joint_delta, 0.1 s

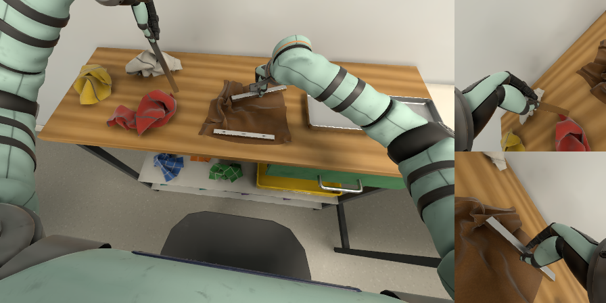R joints 67 32 -51 96 67 -92 74, 567 -24 888, 0 0 -100, 94 35 0, 2, tips 13 29 104, 13 49 105, 6 37 54. L joints 64 58 -19 115 105 -132 97, 526 238 1067, 0 0 -100, -100 -2 0, 2, tips 13 -33 103, 17 -45 104, 3 -51 105. Torso joints 213. Base. Head 8 55. Camera 147 11 1313, 42 8 -90, 14 -99 -2

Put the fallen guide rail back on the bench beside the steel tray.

R507501503502511491503498t505533482i507468481m500501499 L501500500500501500501498t498490496i500500500m501509496 B500500500 E500500
